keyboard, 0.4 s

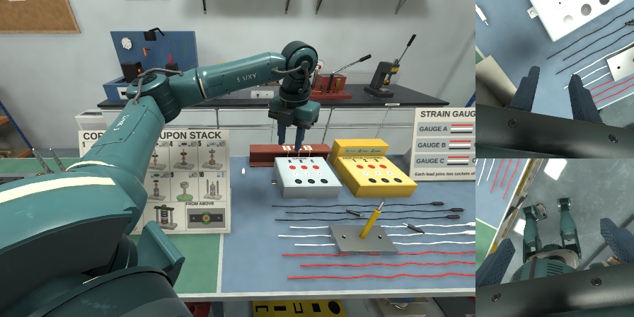R 292 52 55, 0 100 0, 72 0 -69, 110. L 142 260 459, 10 99 12, 75 1 -66, 38. Base. Head 44 34. Camera 501, 0 56 83, 100 0 0

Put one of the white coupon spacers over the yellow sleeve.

L> a80 r1 w55 i2 q8 l1
